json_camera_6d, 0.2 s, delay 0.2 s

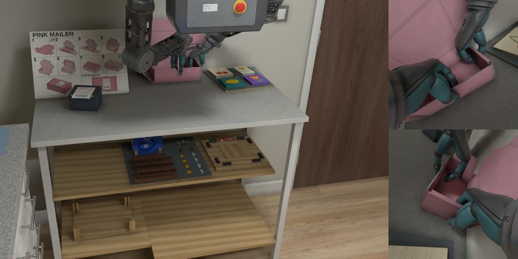R 9 -308 2296, -3 88 47, -99 2 -11, 5, tips 16 38 123, 21 57 124, 4 59 124, -12 63 121. L -73 -293 2194, -4 88 48, 25 47 -84, 20, tips 15 -26 124, 23 -60 125, 4 -62 125, -13 -62 122. Base. Camera 1732, 4 -88 -47
{"right": {"position": [0.009, -0.308, 2.296], "rotation": [0.109, 0.473, -0.874, -0.994, 0.021, -0.112], "gripper": 0.005, "thumb": [0.016, 0.038, 0.123], "index": [0.021, 0.057, 0.124], "middle": [0.004, 0.059, 0.124], "ring": [-0.012, 0.063, 0.121]}, "left": {"position": [-0.073, -0.293, 2.194], "rotation": [0.967, -0.089, 0.240, 0.253, 0.472, -0.844], "gripper": 0.020, "thumb": [0.015, -0.026, 0.124], "index": [0.023, -0.060, 0.125], "middle": [0.004, -0.062, 0.125], "ring": [-0.013, -0.062, 0.122]}, "base": [0.000, 0.000, 0.000]}

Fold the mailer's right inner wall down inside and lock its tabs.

{"right": {"position": [0.008, -0.307, 2.297], "rotation": [0.105, 0.474, -0.874, -0.994, 0.021, -0.109], "gripper": 0.000, "thumb": [0.016, 0.051, 0.118], "index": [0.020, 0.051, 0.122], "middle": [0.004, 0.055, 0.123], "ring": [-0.012, 0.061, 0.121]}, "left": {"position": [-0.070, -0.330, 2.172], "rotation": [0.977, -0.069, 0.202, 0.211, 0.475, -0.854], "gripper": 0.016, "thumb": [0.015, -0.030, 0.124], "index": [0.021, -0.059, 0.125], "middle": [0.004, -0.059, 0.125], "ring": [-0.012, -0.059, 0.122]}, "base": [0.000, 0.000, 0.000]}
